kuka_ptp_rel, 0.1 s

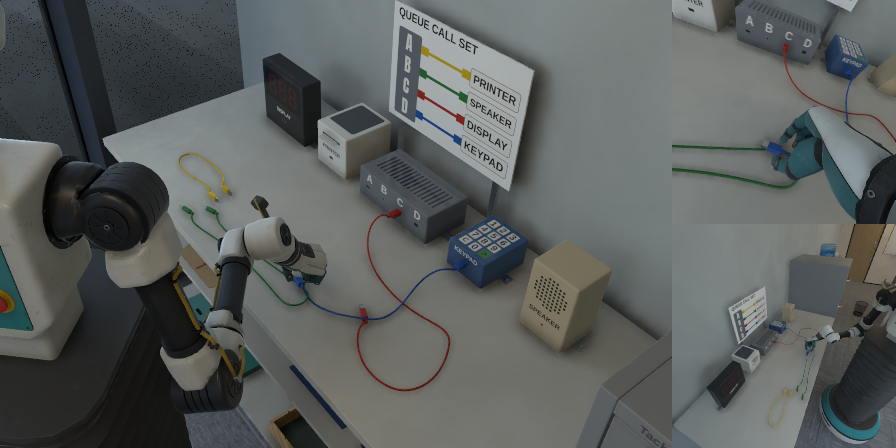R joints -11 15 110 -7 -71 71, 388 -338 43, 18 25 -95, 54 -84 -12, 13, tips 15 28 125, 15 66 126, 6 44 74, -10 40 66, -21 40 59. Torso joints 407. Base. Camera -674 -564 1119, 75 10 -65, 14 -99 0

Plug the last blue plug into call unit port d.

PTP_REL {A1 0.16, A2 -0.06, A3 -1.11, A4 0.10, A5 0.62, A6 -0.16}
GRIP(12.4)
